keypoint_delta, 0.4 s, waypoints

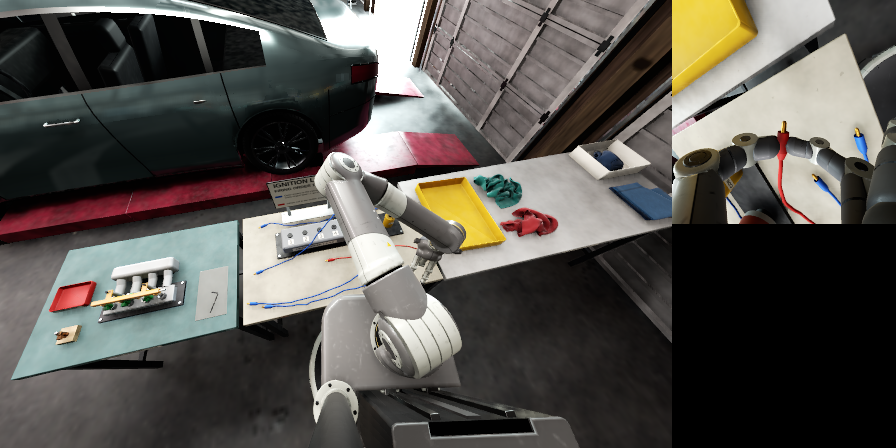R 366 876 417, 6 96 28, -31 28 -91, 6, tips 0 -17 156, 30 122 159, 0 12 160, -30 126 155. Base. Camera 1685, 0 84 54, 100 0 0

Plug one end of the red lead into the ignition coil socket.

R560486496459490523457488536t500512493i500500500m500478486r500503497 B500500500
